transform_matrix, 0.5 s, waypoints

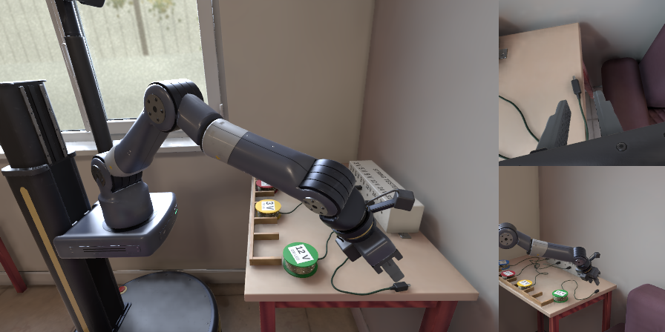R 720 -312 83, 59 9 -80, 16 -99 0, 32. Base. Camera 491 -677 444, -5 92 -38, 100 3 -5
matrix: 0.792 0.164 0.588 0.720 0.134 -0.987 0.094 -0.312 0.595 0.004 -0.804 0.083; gripper: 0.032
base: 0.000 0.000 0.000

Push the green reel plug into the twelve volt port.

matrix: 0.791 0.180 0.584 0.758 0.147 -0.984 0.104 -0.293 0.593 0.003 -0.805 0.019
